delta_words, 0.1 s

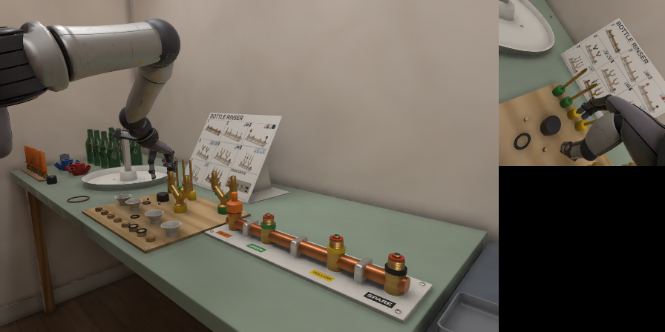R -271 227 1003, 0 100 -1, 59 1 81, 51, tips 12 8 104, 20 71 105, 5 71 105, -8 34 55. Base. Camera 318, 0 20 98, 100 1 0

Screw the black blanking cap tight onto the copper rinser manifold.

R left 6 down 35 away 16 ccw 6 open 1t500499500i500500500m500500500r500500499 B500500500
